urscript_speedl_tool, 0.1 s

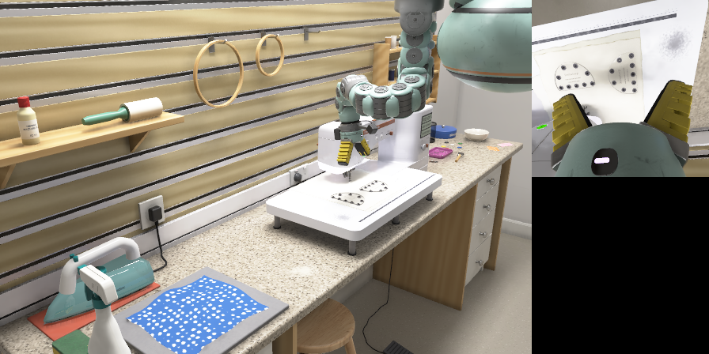R 271 492 1514, 13 99 -11, -66 0 -75, 87. Camera 724, -1 34 94, 100 2 0

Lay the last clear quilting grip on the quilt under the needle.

speedl(in_tool([0.010, -0.003, -0.053, 0.00, 0.00, 0.00]), a=5)
rq_move(0)
